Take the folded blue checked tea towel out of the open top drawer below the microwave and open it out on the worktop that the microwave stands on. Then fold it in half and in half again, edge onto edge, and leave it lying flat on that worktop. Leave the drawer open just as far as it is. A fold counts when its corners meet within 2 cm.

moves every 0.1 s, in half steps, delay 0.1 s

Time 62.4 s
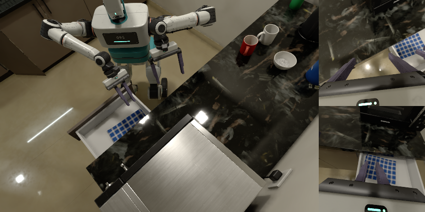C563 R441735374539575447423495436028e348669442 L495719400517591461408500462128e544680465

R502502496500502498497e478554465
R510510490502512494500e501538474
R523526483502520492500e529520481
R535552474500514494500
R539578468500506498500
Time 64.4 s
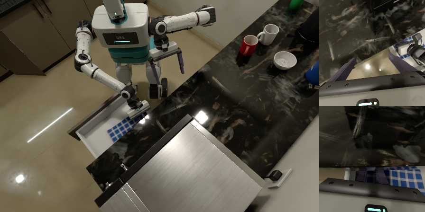C563 R463778347537575445417500445025e377709425 L495719400517591461408500461128e544681465

R504514496
hold
R500502500
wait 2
R500504500
hold
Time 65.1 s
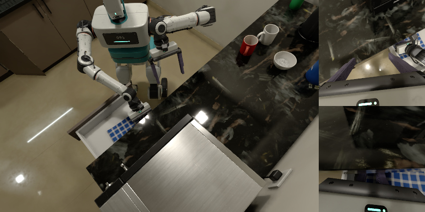C563 R463780346537574444417500445025e378711425 L495719400517591461408500461128e544681465

R500504500
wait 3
R500502500500500500490
R500500500502502500490
R500502500502502498490
R500502500
R498502500500498502500
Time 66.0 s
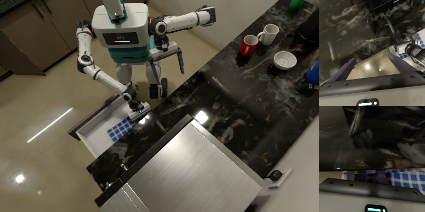C563 R463780346537574444416501445025e378711425 L495719400517591461408500461128e544681464

R500502500500498502492
R500502500500500500492
R500502500500500500492
R500502500500500500494
hold
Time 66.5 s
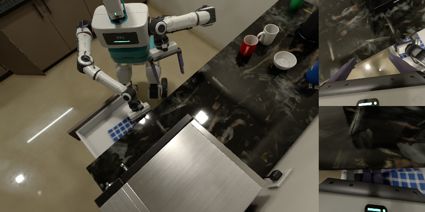C563 R463780346537574444417500445005e378711425 L495719400517591461408500461128e544681464

hold
hold
hold
R500500500500500502495
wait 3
R484478499e480478501
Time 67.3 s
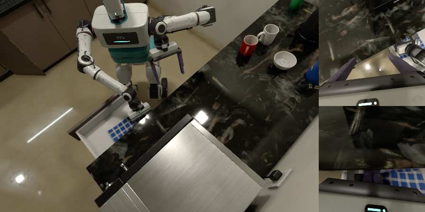C563 R463780346536575444417500445002e378711425 L495719400517591461408500461128e544681465

R466454498e460462500
R438450497e436458499
R420464498e420462502
R422494499
R436520499502500500511
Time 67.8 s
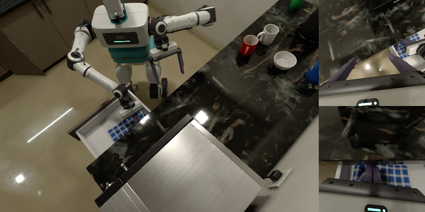C563 R451771346537574444417499445002e366702425 L495719400517591461408500461128e544680465

R452528498500500500500
R464524498500500500515
R480514499
R492502500500500500509
R502488502
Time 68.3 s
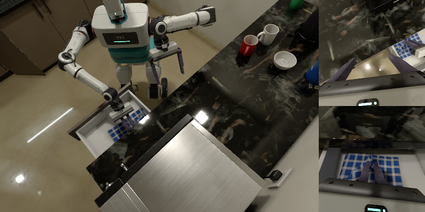C563 R438776346537574444417500445017e355703425 L495719400517591461408500462128e544681465

R512480507
R535476518
R561476529
R582486536
R586500538e570492501
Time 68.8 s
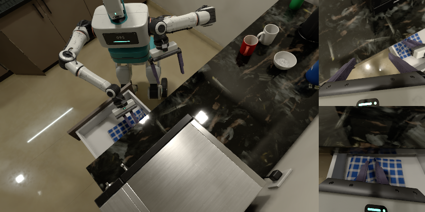C563 R448770350537574444417500445026e363700426 L495719400517591461408500461128e544680464

R555506524
R518502507
hold
hold
R515520471
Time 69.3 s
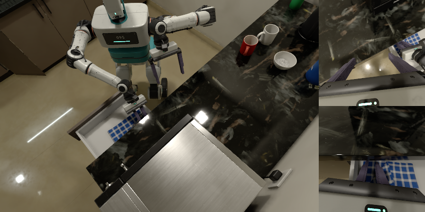C563 R458771355537574444417500445026e369699426 L495719400517591461408500461128e544680465

R526540447
R522542461
R509528484
R500516496
R500510500
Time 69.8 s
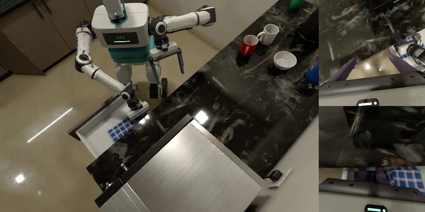C563 R462779347537574444417500445026e377709425 L495719400517591461408500462128e544680464

R500506500
hold
hold
hold
R500500500502502500490
R500500500502502498490
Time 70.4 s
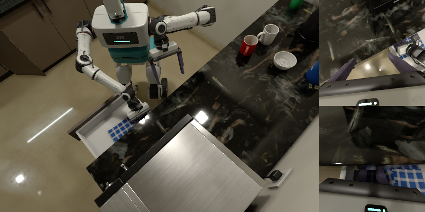C563 R462780347537574444417500445026e377710425 L495719400517591461408500461128e544680465

R500500500500500500490
R500500500498498502500
hold
R500500500500500500492
R500500500500500500492
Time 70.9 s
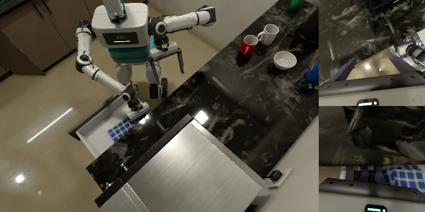C563 R462780347537574444417500445016e377710425 L495719400517591461408500461128e544680465

R500500500500500500492
R500500500500500500495
hold
hold
hold
hold
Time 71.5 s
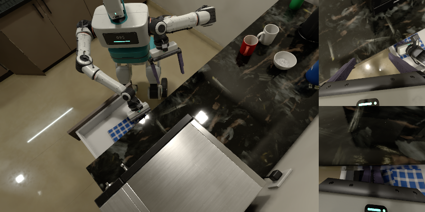C563 R462780347537574444417500445002e377710425 L495719400517591461408500461128e544680465

hold
hold
R492490502 L496502498498500500470
R484480505 L490506496496500500460
R480476505500500500495 L488506495496500498460
R480476505 L488506495496500498460
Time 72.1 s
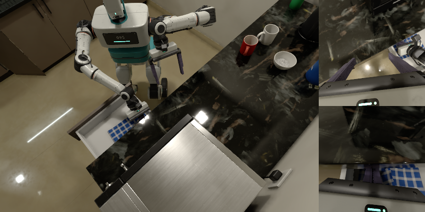C563 R460777348537574444417500445001e373707425 L494719399517590460408500461125e544680464

R476476503 L486508493496500500460
R470474501 L482510491496500500460
R450466496494504496500 L474516489494498498460
R430458491488508493500 L465524484490498496473
R415454486486510491500e421460515 L455528480488496493500
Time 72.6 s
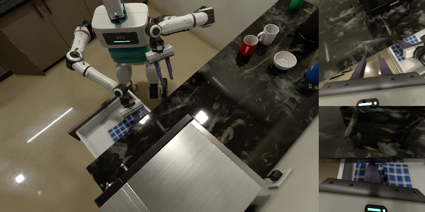C563 R451770348537573442416500446000e365701425 L489722397519588456408500461034e541679461

R407452482486510491500e419466518 L451532478488494493500
R403452478486510491500e415478522 L445534474488496495500
R405452472486512491500e423488523 L441536469488496497500
R408452464488512493500e437488523 L436540463490494496500
R410452460490512496500e449490522 L428542457492494496500
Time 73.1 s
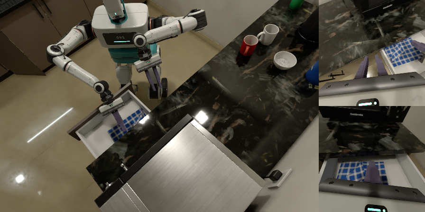C563 R423755341536560428410500456000e339693432 L473732389526581447410500456026e524673447

R414454458490514498500e457494520 L424546453492494498500
R424460461490514498500e467496517 L426552451490496498500
R447470470494508498500 L434564451490498496500
R471484483 L446576452492500498500
R490494494 L468582447494502498500
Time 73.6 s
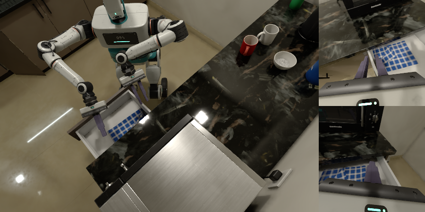C563 R404745331530553421406500465000e331691436 L453748376532575442412501452026e500678432

L493582440494502498500
L517576433
L531566431
L526540457
L511512486
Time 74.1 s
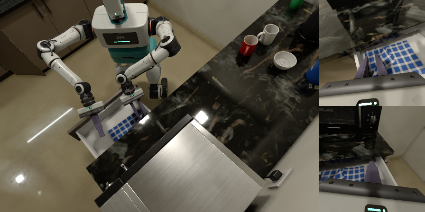C563 R403744331530553421406500465000e331691436 L455768360533573440412501452026e497690425

hold
hold
hold
hold
R510502508504498502517 L495470532
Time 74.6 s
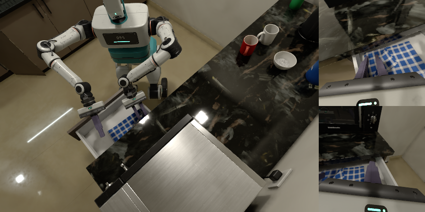C563 R403744331530553421406500465000e331691436 L455769359533573440412500453026e497690425

R521504519506496502526 L493442564e511452523
R537508530508494502500 L509432574
R549518534510492504500 L531440571502500500500
R558528537510490506500 L551448566504500502500
R564530541510490504500e534494490 L565452563506502502500
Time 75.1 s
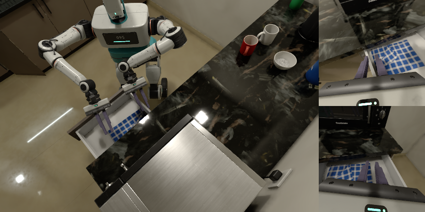C563 R414748339533560427409499458026e336690434 L460753377531573440412499453026e508678434

R566534543510490504500 L571456561
R570534541510490504500 L573460559504502500500e583486562
R576540537512490505500 L572462555506502500500e579492566
R581544534512488507500 L566466549
R577546521510490506500 L548476536504500500500
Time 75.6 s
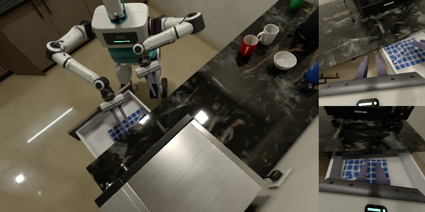C563 R435759350536569438414500450026e349691430 L479741393529576442411500455026e531676451

R572542509506494502500 L529484521
R570542499504496502500 L514492509
R568542491504496502500
R565542489504496502500 L500500500
R558540491504496502500
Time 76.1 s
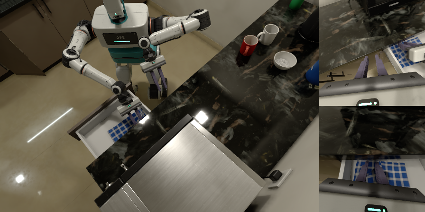C563 R454771350537574443416500446026e367701425 L483739396529577443411500455026e535677455

R545534488
R529530487
R515524489 L500500500
R508518492
R504514496500500500500
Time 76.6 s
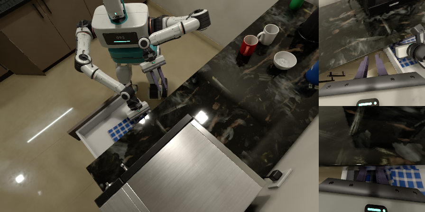C563 R462778347537574444417500445026e376708425 L483739396529577443411500455026e535677455

R502510498
hold
hold
R498502500500502498490
R500502500502502498490
